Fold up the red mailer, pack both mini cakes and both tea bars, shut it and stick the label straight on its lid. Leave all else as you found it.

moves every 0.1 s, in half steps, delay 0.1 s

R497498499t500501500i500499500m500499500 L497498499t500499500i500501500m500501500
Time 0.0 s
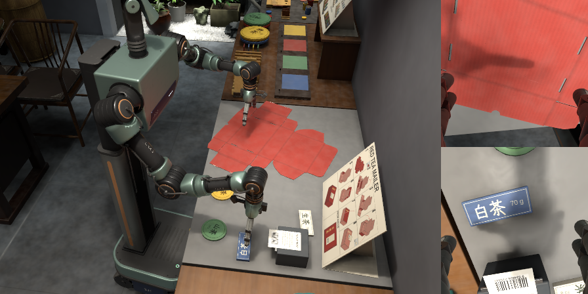C542 R529788466500600500530500595126t500425646i512574647m488574647e457754489 L534783627500600500470500405126t500575645i512426647m488426647e471735676

R504502500504516494500t500509500i500491500m500491500 L510492474491498495500t500491500i500509500m500509500
R515510504510540483500t500512500i500488500m500488500 L532484433480494489500t500488500i500512500m500512500
R520512506518558477500t500511500i500489500m500489500 L545476403472494486500t500489500i500511500m500511500
R522510505522562475500t500508499i500490499m500490499 L547470394469494485500t500492500i500511500m500511500
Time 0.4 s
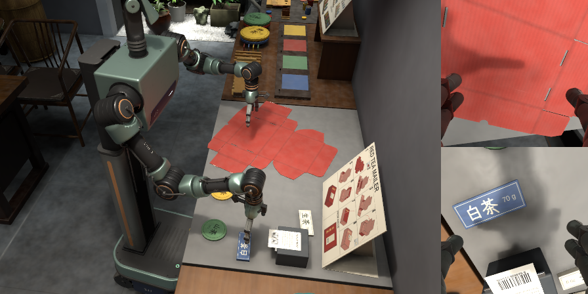C542 R532789467510599505551491586109t500436646i512562647m488562647e454755487 L540781616506599488473490404109t500564646i512438647m488438647e473743667

R523506507525564478500t500506500i500491500m500491500 L544462393469494485500t500493500i500509500m500509500
R520502511528562479500t500506500i500496500m500496500 L539458397472496486500t500494500i500504500m500504500
R519496513531562482500t500501500 L538450398472498486500i500499500m500499500
R516492512535560485500t500506501i500491500m500491500 L536446399473500488500t500495501i500508500m500508500
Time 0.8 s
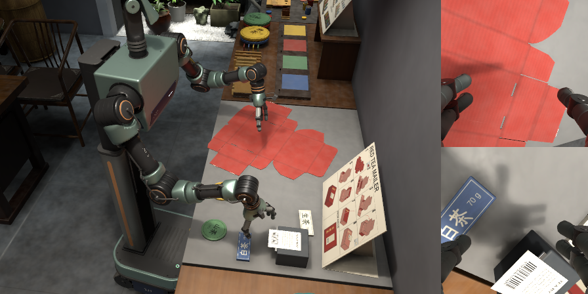C542 R538790470529595515580468551095t500443646i512555647m488555647e448758484 L549772594516594468474473407095t500556646i512444647m488444647e479754648

R516490511537558486500t500500499i500498500m500498500 L530442401474500490500t500501500i500503500m500503500
R515488513540560487500t500502500i500499500m500499500 L528436400474500490500t500499500i500501500m500501500
R513484514543558489500t500516500i500490500m500490500 L519448426479500492500t500484499i500511500m500511500
R513480514546554490500t500501500i500501500m500501500 L508474464t500499499i500499499m500499499
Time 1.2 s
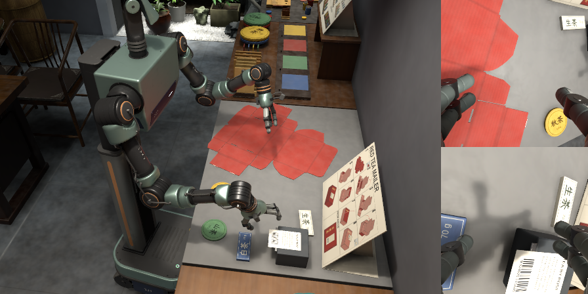C542 R542787473547584527588452498079t500452646i512547647m488547647e442759481 L556760574522585452471459413078t500548646i512452647m488452647e485757630

R510478513548552494500 L499494494t500493500i500506500m500506500
R508476514549550496500 L497498503499500498500t500508500i500494500m500494500
R506474513551550497500
R505472511552548499500
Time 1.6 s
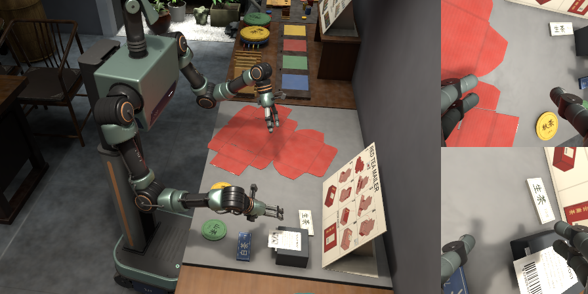C542 R544782476560572535577460451089t500446646i512552647m488552647e436760478 L556760574522585452471459414087t500553646i512449647m488449647e485758630

R504472509555546500500 Lt500502499
R504468509555542502500
R502468510558540503500
R500466509559538504500
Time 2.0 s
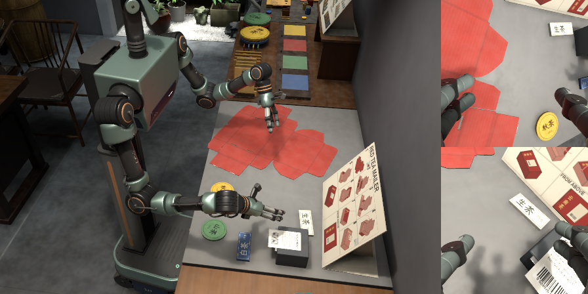C542 R545776477569560541561483422089t500446646i512552647m488552647e431761475 L556760574522585452471459414089t500554645i512448647m488448647e485758630

R497466508562538505500
R497462503562536507500
R496464502562532507500
R495462502562530507500
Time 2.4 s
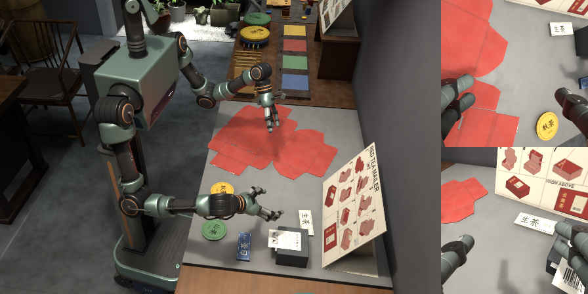C542 R545769479577545545539524411089t500446646i512552647m488552647e426761473 L556760574522585452471459414089t500554645i512448647m488448647e485758630

R495472502546522506500
R496486502523510503500
hold
hold
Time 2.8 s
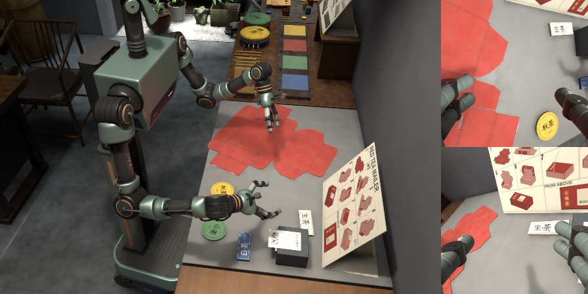C542 R545765479580537547529544415089t500446646i512552647m488552647e423760472 L556760574522585452471459414089t500554645i512448647m488448647e485758630

hold
hold
R496496502 L496496502
hold
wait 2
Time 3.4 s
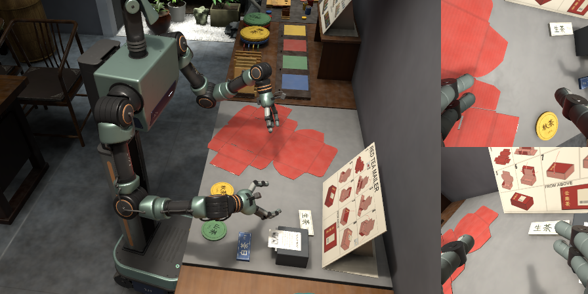C542 R545765479580537547529544415089t500446646i512552647m488552647e423760472 L556760574522585452471459414089t500554645i512448647m488448647e485758630

B499501500
B496505501
L496498502 B491512502
B485521503
B478530504
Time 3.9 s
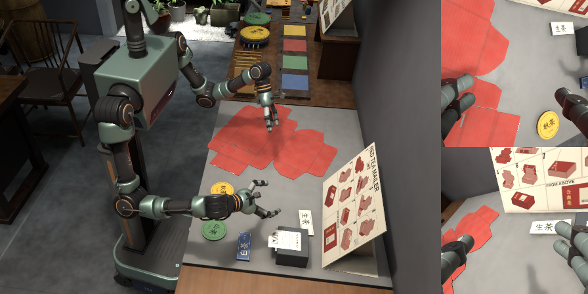C542 R544766482580537547529544415089t500446646i512552647m488552647e421760477 L554760577523585452471459413089t500554645i512448647m488448647e483758635

B472538505
B466544506
B463549507
B459553508
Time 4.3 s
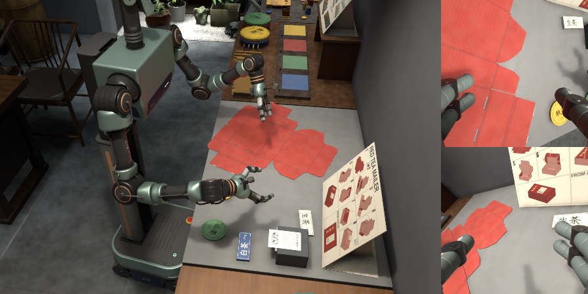C542 R537765507579537548531544416089t500446646i512552647m488552647e415761498 L546760602523585453473459413089t500554645i512448647m488448647e474758657

B459554508
B456558508
B457557508
B457556508
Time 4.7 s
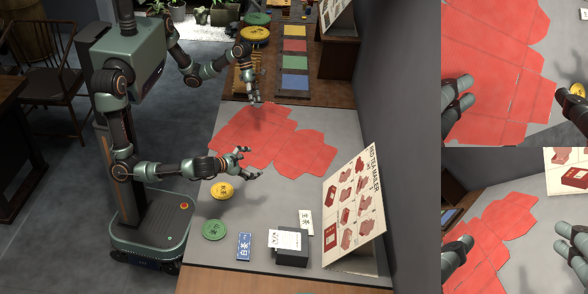C542 R530765533578537550533544416089t500446646i512552647m488552647e407760525 L537760629524585453474459412089t500554645i512448647m488448647e462758686

B460553508
B463550507
B468543506
B471538506
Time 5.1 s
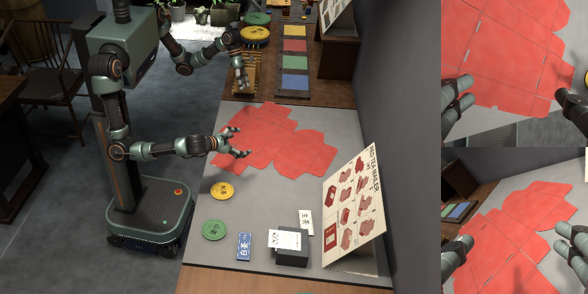C542 R521765562577537551535543417089t500446646i512552647m488552647e399760549 L526760657525585453476459412089t500554645i512448647m488448647e451758711

B477530505
B484522503
B490514502
hold
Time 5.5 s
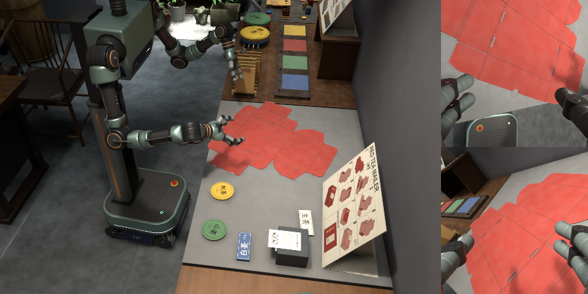C542 R516765577577537552535543417089t500446646i512552647m488552647e395760560 L520760673526585453477458412089t500554645i512448647m488448647e445758723

hold
hold
hold
hold
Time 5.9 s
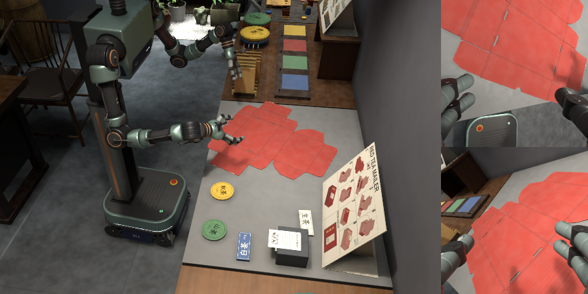C542 R517765577576537553536544417089t500446646i512552647m488552647e395760561 L520760672526585454478459412089t500554645i512448647m488448647e445758723

hold
hold
hold
hold
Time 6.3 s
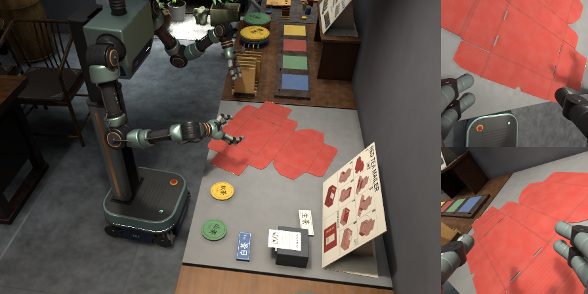C542 R516765577576537553536543417089t500446646i512552647m488552647e395760561 L520760673526585454478459412089t500554645i512448647m488448647e445758723

hold
hold
R498502501 L496502502
R498514501e503516501 L498514501e502516499
